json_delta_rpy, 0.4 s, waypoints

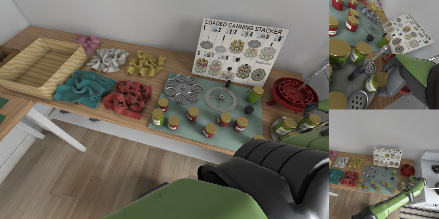R 132 -763 97, -3 -16 -99, 99 16 -5, 45, tips 15 15 124, 24 75 126, 6 75 126, -10 43 56. Base. Head -25 57. Camera 113 -29 673, 49 -23 -84, -42 -91 0

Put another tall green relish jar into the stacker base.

{"arm": {"position": {"x": -0.1, "y": -0.4, "z": -0.6}, "rotation": {"roll": 0.3, "pitch": 0.0, "yaw": 0.2}, "grip": 0.61, "thumb": {"thumb_x": 0.1, "thumb_y": -6.0, "thumb_z": -0.1}, "index": {"index_x": -0.1, "index_y": 7.1, "index_z": 0.0}, "middle": {"middle_x": 0.4, "middle_y": 8.1, "middle_z": -0.1}, "ring": {"ring_x": 0.0, "ring_y": -1.0, "ring_z": 5.0}}, "base": {"forward": 0.6, "left": 0.0, "turn_left": 0.0}, "head": {"pan": 0.5, "tilt": -0.7}}
